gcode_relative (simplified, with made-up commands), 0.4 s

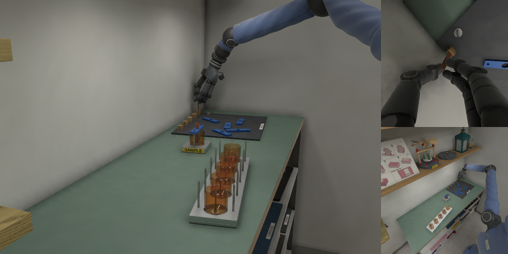R 189 -1255 91, 35 -28 -89, 6 96 -28, 0, tips 0 -12 176, 15 11 178, -15 6 177. Base. Camera 1080 323 415, -46 -85 -25, -88 47 0

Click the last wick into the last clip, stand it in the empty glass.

G91 G1 X-2.1 Y2.3 Z28.5
M100 (thumb) 0.0 0.0 -1.0
